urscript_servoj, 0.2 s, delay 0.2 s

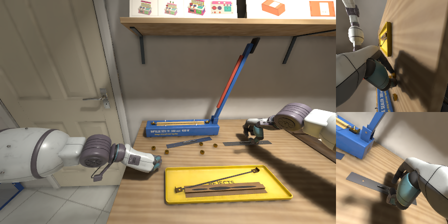R joints 128 58 -96 98 65 -52 40, 866 -302 33, 7 1 -100, 98 17 7, 6, tips 25 39 133, 26 77 135, 9 54 92. L joints -48 102 66 136 66 -15 -50, 618 173 18, 78 -17 -61, 20 98 -3, 9, tips 22 -37 153, 23 -79 155, 9 -55 81. Torso joints 287. Base. Head 14 26. Camera 265 22 448, 87 22 -44, 24 -97 0
servoj([2.2306, 1.0169, -1.6737, 1.7148, 1.1420, -0.9004, 0.6936]) # right
rq_move(242) # right
set_thumb([0.025, 0.039, 0.133]) # right
set_index([0.026, 0.077, 0.135]) # right
set_middle([0.009, 0.054, 0.092]) # right
servoj([-0.8382, 1.7853, 1.1588, 2.3693, 1.1436, -0.2636, -0.8722]) # left
rq_move(235) # left
set_thumb([0.022, -0.037, 0.153]) # left
set_index([0.023, -0.079, 0.155]) # left
set_middle([0.009, -0.055, 0.081]) # left
set_torso([0.287])
set_base([0.000, 0.000, 0.0000])
set_head([0.2427, 0.4527])

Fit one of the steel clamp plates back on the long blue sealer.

set_thumb([0.025, 0.040, 0.133]) # right
rq_move(225) # left
set_thumb([0.022, -0.033, 0.153]) # left
set_index([0.022, -0.084, 0.155]) # left
set_middle([0.009, -0.052, 0.089]) # left
set_base([0.000, 0.000, 0.0002])
